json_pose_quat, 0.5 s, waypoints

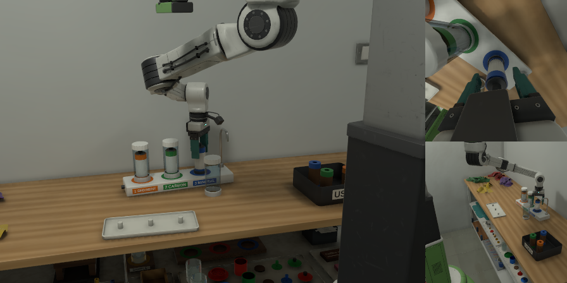R 861 -78 120, 0 0 -100, 65 -76 0, 72. Base. Camera -515 594 613, 85 -45 -28, -47 -88 -2
{"arm": {"position": [0.861, -0.078, 0.120], "rotation": [0.002, 0.938, 0.348, -0.001], "gripper": 0.072}, "base": [0.000, 0.000, 0.000]}

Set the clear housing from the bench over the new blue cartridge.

{"arm": {"position": [0.857, -0.078, 0.170], "rotation": [0.001, 0.937, 0.348, -0.001]}}
